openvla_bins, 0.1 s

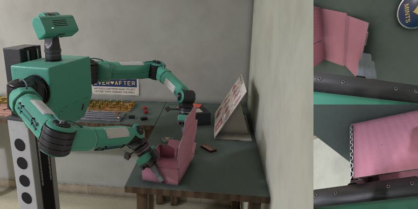R 20 292 1427, 56 83 5, 33 -27 90, 10. L 133 170 1751, -6 100 3, 31 0 95, 0. Base. Camera 714, -1 -96 -29

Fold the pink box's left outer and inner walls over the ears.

128 128 128 128 128 128 20 126 133 124 114 125 133 0 128 128 128
